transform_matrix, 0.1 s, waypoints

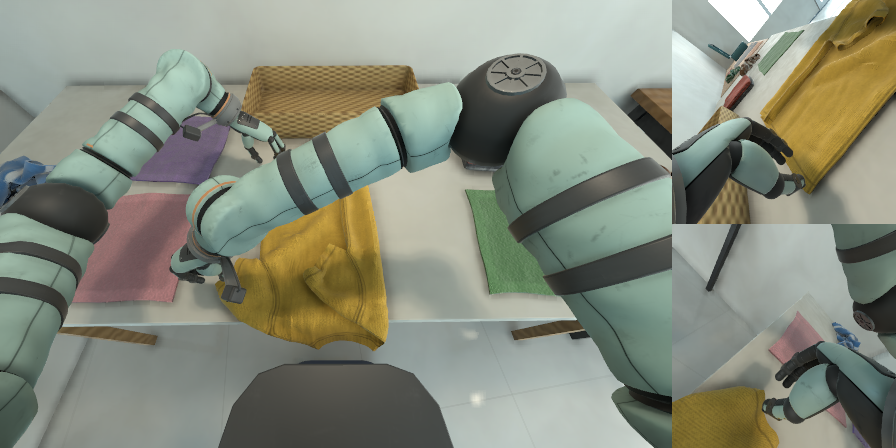R 339 216 57, 0 0 -100, 0 100 0, 26, tips 13 21 105, 18 58 105, 3 59 105. L 626 163 53, 0 0 -100, 0 100 0, 24, tips 13 -21 105, 18 -58 105, 3 -58 105. Base. Head 0 45. Camera 201 1 467, 51 0 -86, 0 -100 0
right matrix: -1.000 -0.004 0.002 0.339 -0.004 1.000 0.001 0.216 -0.002 0.001 -1.000 0.057; gripper: 0.026; thumb: 0.013 0.021 0.105; index: 0.018 0.058 0.105; middle: 0.003 0.059 0.105
left matrix: -1.000 -0.005 0.002 0.626 -0.005 1.000 0.001 0.163 -0.002 0.001 -1.000 0.053; gripper: 0.024; thumb: 0.013 -0.021 0.105; index: 0.018 -0.058 0.105; middle: 0.003 -0.058 0.105
base: 0.000 0.000 0.000
head: -0.001 0.780

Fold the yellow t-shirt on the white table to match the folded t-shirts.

right matrix: -1.000 -0.003 0.003 0.339 -0.003 1.000 0.001 0.216 -0.003 0.001 -1.000 0.051; thumb: 0.013 0.020 0.105
left matrix: -1.000 -0.003 0.007 0.626 -0.003 1.000 0.011 0.163 -0.007 0.011 -1.000 0.047; gripper: 0.023; index: 0.018 -0.058 0.106; middle: 0.003 -0.058 0.104
head: 0.001 0.779
